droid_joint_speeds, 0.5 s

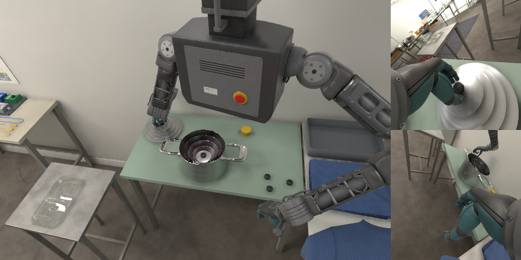R joints -25 67 -115 113 -82 -60 83, -242 -246 214, -7 -15 -99, 46 87 -17, 79, tips 15 0 124, 21 93 125, 4 94 126, -12 94 122. L joints -15 19 21 76 -4 -94 133, 182 570 69, 0 0 -100, 90 -43 0, 41, tips 15 -19 124, 24 -75 125, 6 -75 125, -10 -40 66. Torso joints 622. Base. Camera -692 -292 1171, 58 40 -71, 47 -87 -11

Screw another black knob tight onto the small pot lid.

[0.00, 0.00, 0.00, 0.00, 0.00, 0.00, 0.00, 0.18, 0.000, 0.000, 0.000, 0.000, 0.000, 0.000, 0.000, 0.000, 0.000, 0.000, 0.000, 0.000, 0.26, -0.03, 0.27, -0.29, 0.10, -0.23, 0.40, 0.57, 0.000, 0.000, 0.000, 0.000, 0.000, 0.000, 0.000, 0.000, 0.000, 0.000, 0.000, 0.000, -0.001, 0.000, 0.000, 0.000]
